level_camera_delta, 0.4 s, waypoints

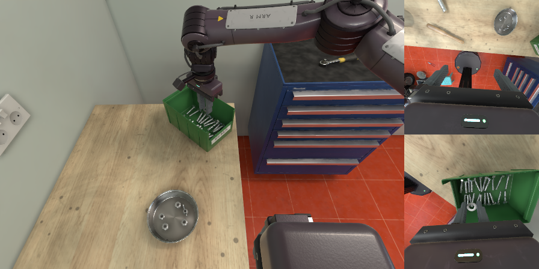R -13 492 499, 1 100 -1, -70 1 71, 23. L 46 216 -31, 0 100 0, 3 0 100, 110. Camera 1543, -4 79 61, 100 5 0

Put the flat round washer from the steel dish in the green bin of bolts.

R503507512501500501477 L500500499500500500500
